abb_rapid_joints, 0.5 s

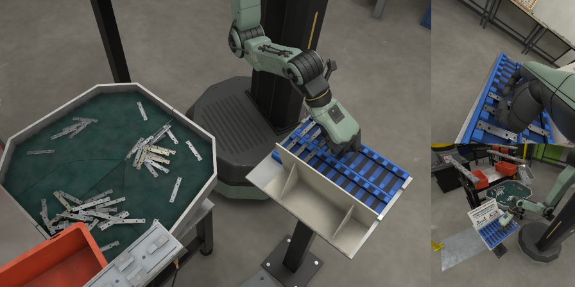R joints -86 4 119 15 -86 -12, 36 492 87, -9 2 -100, -24 97 4, 4, tips 22 41 128, 24 72 131, 8 54 76, -13 51 67. Torso joints 452. Base. Camera 620 923 1010, -26 -52 -81, -89 45 -1
MoveAbsJ [-86.2,4.1,118.8,14.8,-85.9,-12.4], vmax, fine, tool0;
g_MoveTo 3.6;
Set_thumb [22.2,40.5,127.9];
Set_index [24.4,72.3,130.5];
Set_middle [8.1,54.2,75.7];
Set_ring [-13.3,51.4,67.5];
Set_torso [452.3];
Set_base [0.0,0.0,0.0];

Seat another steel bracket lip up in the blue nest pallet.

MoveAbsJ [-86.3,4.6,120.2,14.3,-88.1,-12.0], vmax, fine, tool0;
g_MoveTo 10.0;
Set_thumb [22.2,33.8,130.8];
Set_index [24.4,73.5,130.6];
Set_middle [8.1,53.5,76.3];
Set_ring [-13.3,51.4,67.4];
